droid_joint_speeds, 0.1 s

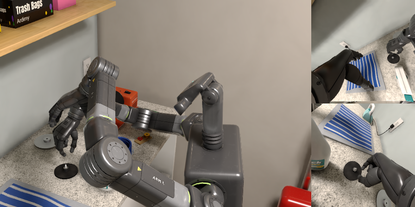R joints 75 31 -41 87 76 -88 -14, 570 -137 960, -1 0 -100, 54 84 0, 9, tips 16 29 123, 16 63 124, 6 44 73, -10 40 65, -21 39 59. L joints 136 18 -84 87 91 -97 69, 479 17 1199, 0 0 -100, -100 0 0, 96, tips 15 12 123, 21 -106 124, 4 -106 125, -13 -107 122, -28 -104 102. Torso joints 216. Base. Camera 101 979 1831, 11 -87 -48, -99 -15 5

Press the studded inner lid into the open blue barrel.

[-0.05, -0.10, -0.03, -0.05, 0.01, 0.07, -0.16, 0.83, 0.000, 0.000, 0.000, 0.000, 0.000, 0.000, 0.000, 0.000, 0.000, 0.000, 0.000, 0.000, 0.000, 0.000, 0.000, 0.00, 0.00, 0.00, 0.00, 0.00, 0.00, 0.00, 0.00, 0.000, 0.000, 0.000, 0.000, 0.000, 0.000, 0.000, 0.000, 0.000, 0.000, 0.000, 0.000, 0.000, 0.000, 0.000, 0.000, 0.000, 0.000, 0.00]
